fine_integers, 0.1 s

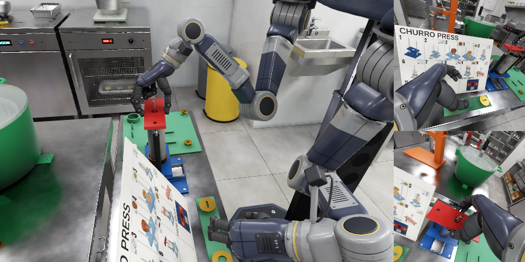R 529 -39 269, -1 25 -97, 100 -1 -1, 50, tips 16 11 124, 24 77 125, 6 76 125, -10 43 56, -22 41 51. L 387 287 191, 7 -74 -67, -100 -9 0, 59, tips 15 -9 124, 23 -84 125, 6 -84 125, -10 -41 66, -21 -39 60. Base. Camera 532 580 643, -17 -79 -59, -98 18 4
52943,-3866,26859,-20930,-20750,-2578,5012,1646,1136,12450,2413,7653,12508,649,7643,12511,-999,4308,5566,-2176,4142,5072,38670,28668,19139,18163,-16515,8103,5947,1464,-928,12431,2327,-8377,12515,623,-8373,12535,-987,-4062,6560,-2150,-3863,5954,0,0,0

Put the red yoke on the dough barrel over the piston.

52951,-3979,26799,-20741,-20922,-2533,3566,1900,4253,11843,2265,6124,12211,534,6145,12090,-1011,4336,5544,-2110,4061,5125,38667,28685,19137,18167,-16519,8098,5916,1471,-849,12430,2326,-8392,12515,622,-8448,12509,-989,-4070,6514,-2126,-3859,5960,6,-9,-2
